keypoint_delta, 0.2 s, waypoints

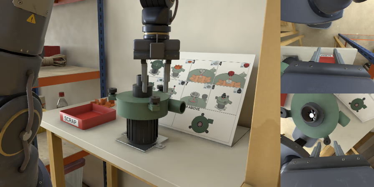R 39 116 569, 0 100 0, 100 0 -1, 42. L -341 124 694, 0 100 0, -72 0 69, 42. Base. Camera 304, 0 23 97, 100 0 0

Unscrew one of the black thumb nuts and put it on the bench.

R499513501501500499501499500 L500500500
